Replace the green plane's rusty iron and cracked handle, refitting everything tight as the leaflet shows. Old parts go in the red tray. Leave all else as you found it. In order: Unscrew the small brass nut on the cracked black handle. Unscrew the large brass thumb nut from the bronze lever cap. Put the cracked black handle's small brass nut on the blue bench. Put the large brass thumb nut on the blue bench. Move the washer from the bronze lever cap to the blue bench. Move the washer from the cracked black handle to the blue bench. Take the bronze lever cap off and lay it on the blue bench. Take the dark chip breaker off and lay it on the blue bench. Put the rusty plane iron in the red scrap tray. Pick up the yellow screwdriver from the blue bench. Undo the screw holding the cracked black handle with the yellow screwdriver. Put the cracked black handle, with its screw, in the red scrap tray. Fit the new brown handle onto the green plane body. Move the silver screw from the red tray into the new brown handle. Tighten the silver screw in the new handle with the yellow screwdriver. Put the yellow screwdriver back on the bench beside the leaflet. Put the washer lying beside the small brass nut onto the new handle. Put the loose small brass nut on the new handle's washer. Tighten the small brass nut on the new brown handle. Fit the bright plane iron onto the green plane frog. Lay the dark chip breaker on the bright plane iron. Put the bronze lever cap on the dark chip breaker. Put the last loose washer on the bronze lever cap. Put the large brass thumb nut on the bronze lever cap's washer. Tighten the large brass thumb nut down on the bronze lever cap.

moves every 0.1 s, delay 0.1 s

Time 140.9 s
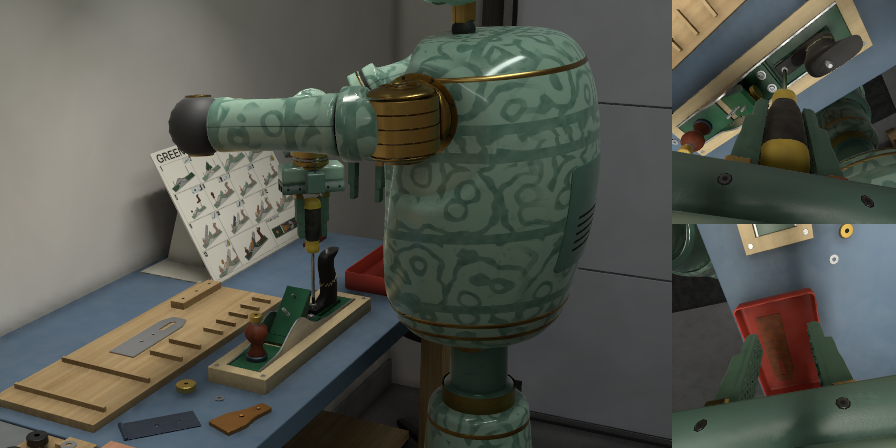C517 R516636720499600500411500546042e573575771 L490640676501600498594500534029e459575613

L503503501500440501500
L503503501500439501500
L503503501500439500500
L504503501500443501500e501500503
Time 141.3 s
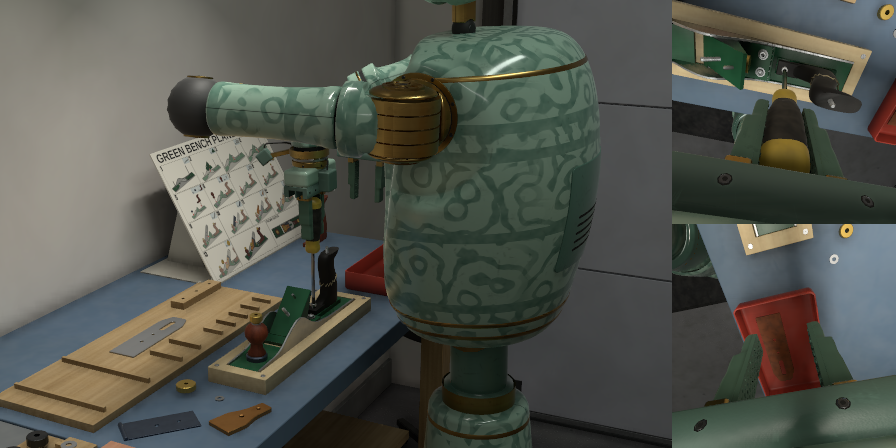C517 R516636720500600500411500546042e573575771 L490640676502600499536500593029e459568613

L504503501500463501500e500506501
L503503501
hold
hold
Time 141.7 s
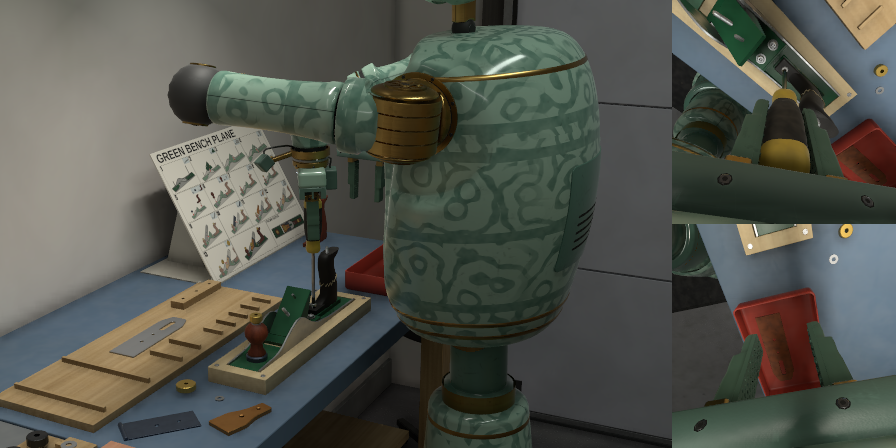C517 R516636721500600500411500546042e573575771 L490640676502600500494500600029e460564613

L503494501
L503484500
L502468497
L501459490
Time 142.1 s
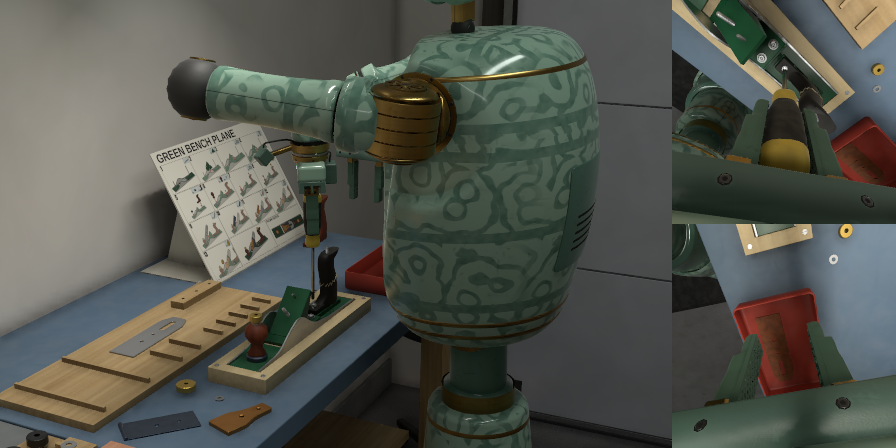C517 R516636721500600500411500546042e573575771 L490636676502600500494500600029e460561613

L498461473500501500500
R503500495 L494469457500502501500
R500502490 L490478446500503501500e491502443
R496504483 L489485441499504501500e493511439
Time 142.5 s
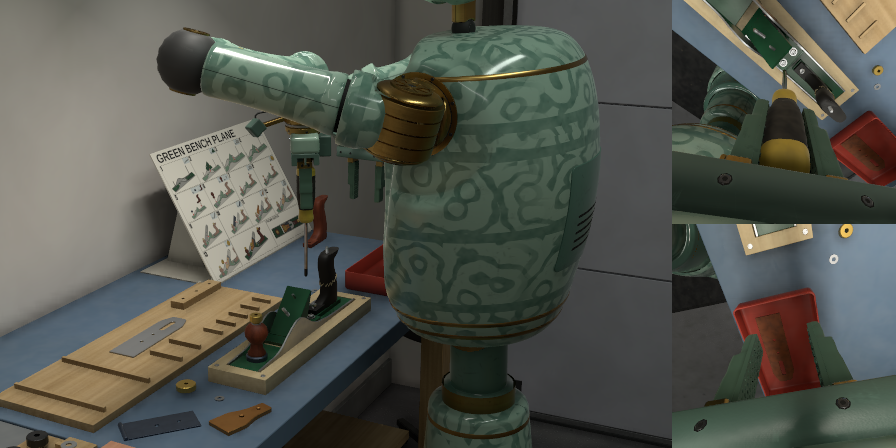C517 R516636720499600500411500546042e573575771 L486622663501600501496499600029e459550600

R489506472 L487494439499504501500
R483508463501500500500 L487501441499504501500
R478511455 L487506442499504501500
R474512453 L487508446499504501500
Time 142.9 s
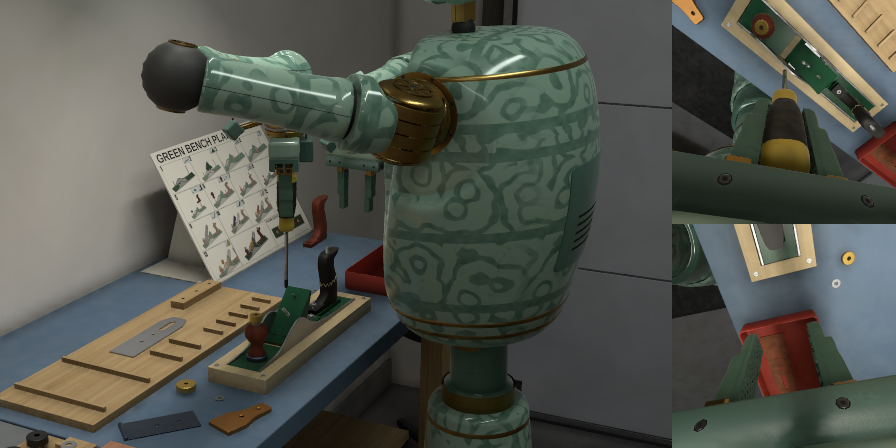C517 R510639709500600500411500546042e560576767 L479619640500600501501499600029e459551572

R475512455500500500500 L490507458
R479510459 L495505472498502500500
R485507469 L501503486
R490505480
